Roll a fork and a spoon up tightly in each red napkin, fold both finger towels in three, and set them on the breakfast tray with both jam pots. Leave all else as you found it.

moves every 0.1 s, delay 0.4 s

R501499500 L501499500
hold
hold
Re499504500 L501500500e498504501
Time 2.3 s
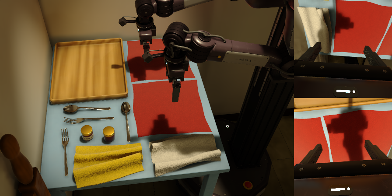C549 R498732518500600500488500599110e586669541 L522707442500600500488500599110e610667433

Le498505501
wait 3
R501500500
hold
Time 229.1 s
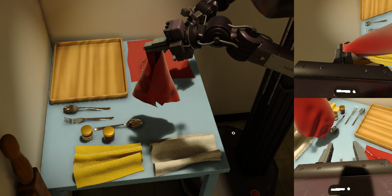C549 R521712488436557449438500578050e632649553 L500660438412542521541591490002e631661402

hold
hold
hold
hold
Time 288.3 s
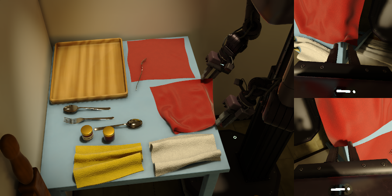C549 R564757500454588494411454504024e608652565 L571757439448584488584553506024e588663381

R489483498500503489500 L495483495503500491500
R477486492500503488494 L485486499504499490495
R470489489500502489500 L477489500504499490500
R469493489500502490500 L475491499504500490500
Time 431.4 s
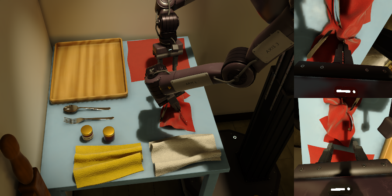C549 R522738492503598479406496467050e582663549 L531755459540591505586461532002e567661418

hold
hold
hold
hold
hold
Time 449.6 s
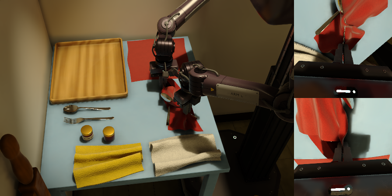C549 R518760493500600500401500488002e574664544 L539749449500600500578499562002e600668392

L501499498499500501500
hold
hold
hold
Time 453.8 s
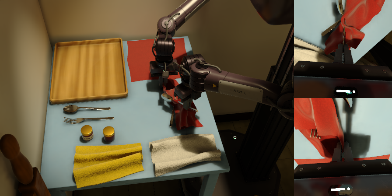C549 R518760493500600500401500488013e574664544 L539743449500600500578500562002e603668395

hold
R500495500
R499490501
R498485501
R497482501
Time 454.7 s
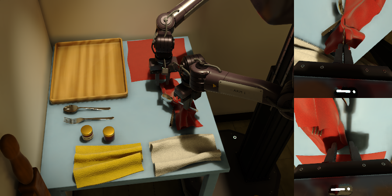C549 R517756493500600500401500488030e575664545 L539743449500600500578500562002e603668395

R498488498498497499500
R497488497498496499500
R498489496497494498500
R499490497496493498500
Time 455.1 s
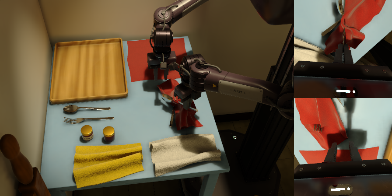C549 R515748493500600499401500488030e576665543 L539743449500600500578500562002e603668395

R499490496495493498500
R499490495494492497500
R500491495494490497500
R500491494494489497500
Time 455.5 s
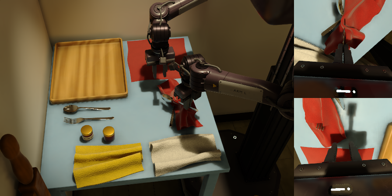C549 R514744492502600496402501482030e576666541 L539743450500600500578500562002e603668395

R500492493493488497500
R499492492492487496500e472489512
R501494492491486495500e466483520
R501495495491486495500e468482517
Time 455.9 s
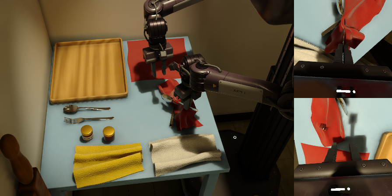C549 R513740490508599487406503467030e573666538 L539743449500600500578501562002e603668394

R502495493491485496500e472484510
R502495493491485496500e474486505
R502497494492488496500e478488501
R502498496494491497500e483491499
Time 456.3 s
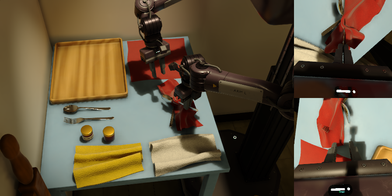C549 R513737487516596479413503450030e563662542 L539743449500600500578500562002e603668394

Re490495498
hold
R501499499500500500500
hold
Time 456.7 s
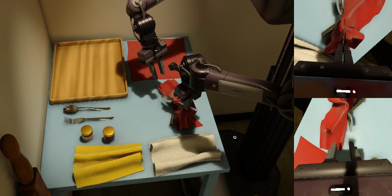C549 R513736484528591470427501432030e553656545 L539743449500600500578501562002e603668394

R501499499
hold
hold
hold
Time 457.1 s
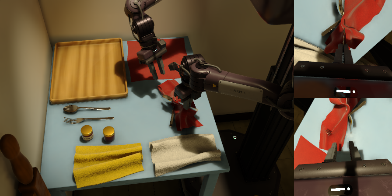C549 R513735484530591470429500430030e551655545 L539743449500600500578501562002e603668394

hold
hold
hold
hold
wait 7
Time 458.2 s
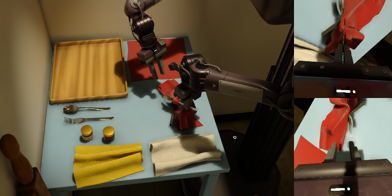C549 R513735484530591470429500430030e551655545 L539743449500600500578501562002e603668394

hold
hold
hold
hold
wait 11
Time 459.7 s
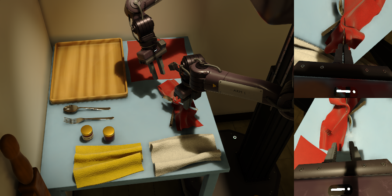C549 R513735484530591470429500430030e551655545 L539743450500600500578501562002e603668394

hold
hold
hold
hold
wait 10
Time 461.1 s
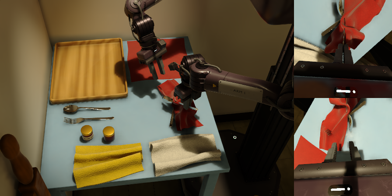C549 R513735484530591470429500430030e551655545 L539743449500600500578501562002e603668394

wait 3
R502502496
R503506491e495498496
R504509487e492497494
R504511485e491497492
R504512483e491498490
R503512484
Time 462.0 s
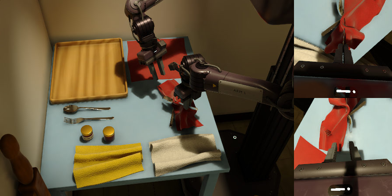C549 R514736482530591470429500430030e551655545 L539743450500600500578501562002e603668394

R504510487
R503507491
R502503495
hold
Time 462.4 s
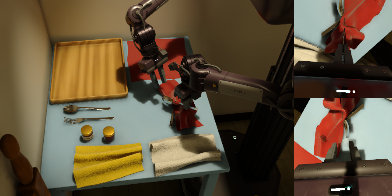C549 R515742476530591470429500430030e547654542 L539743449500600500578501562002e603668394

hold
hold
hold
hold
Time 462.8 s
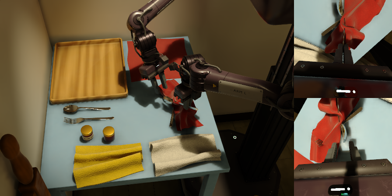C549 R516744472530591470429500430030e547655538 L539743449500600500578501562002e603668394

hold
hold
hold
hold
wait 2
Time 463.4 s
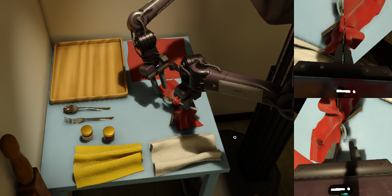C549 R516744472530591470429500430030e547655538 L539743449500600500578500562002e603668394

hold
hold
hold
hold
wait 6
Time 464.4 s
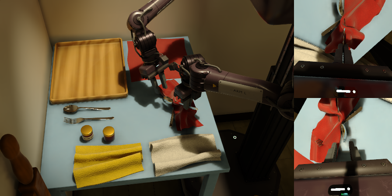C549 R515744472530591470429500430030e547655538 L539743449500600500578501562002e603668394

hold
hold
hold
hold
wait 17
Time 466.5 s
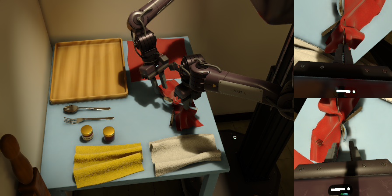C549 R515744472530591470429500430030e547655538 L539743449500600500578501562002e603668394

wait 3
R503501498500500500496
R504502496
R506504494500500500494
R506505493
R506507494500500500495
R505508495
R505508496
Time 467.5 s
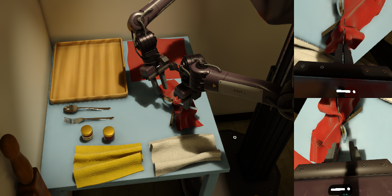C549 R516745472530591470429500430030e547655538 L539743449500600500578501562002e603668394

R504508497
R504507498
R503505499
R502503500
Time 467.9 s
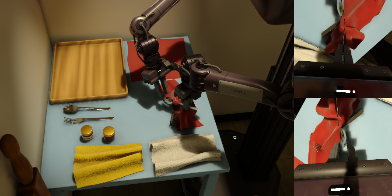C549 R518748469530590470429500430019e548656536 L539743449500600500578501562002e603668394

hold
hold
hold
hold
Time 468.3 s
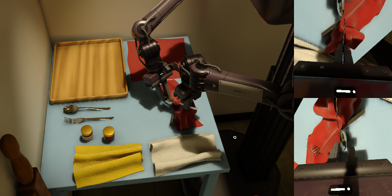C549 R519751468530590470429500430019e548657534 L539743449500600500578501562002e603668394

hold
R501499500500500501494
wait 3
R501500500500500500496
hold
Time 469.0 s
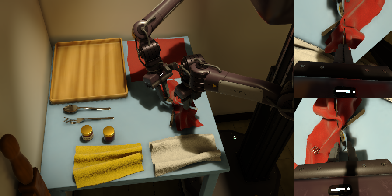C549 R519752468530591470429500430019e548657534 L539743449500600500578500562002e603668394

R502500500500499499497
hold
R502499501500499500497
hold
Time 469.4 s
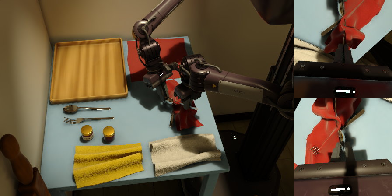C549 R519752468529591469429499430011e548657534 L539743450500600500578500562002e603668395

hold
hold
R503499501501499500500
hold
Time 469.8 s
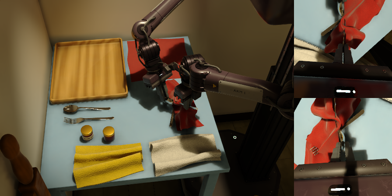C549 R519752468530590469429500430010e548657534 L539743450500600500578500562002e603668395

R502500500
hold
hold
hold
